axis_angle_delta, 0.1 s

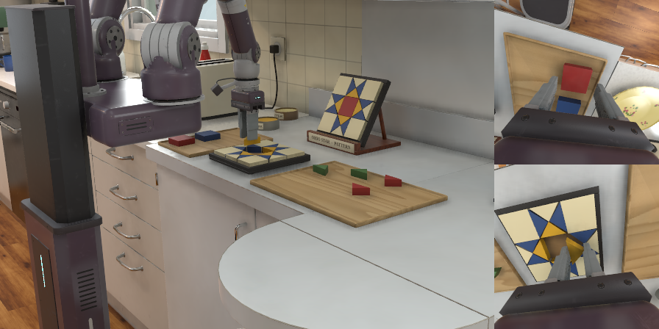R 410 49 69, -1 -1 -100, 3 100 -1, 27. L 343 311 58, 1 0 -100, -5 100 0, 70. Base. Camera -617 -1461 499, 54 80 -27, 82 -57 -4

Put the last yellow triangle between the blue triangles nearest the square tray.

right position: 0.0 0.1 -0.2; rotation: 0.98 -0.15 0.11 0.2; gripper: 2.4
left position: 0.0 0.0 0.0
base: 0.0 0.0 0.0
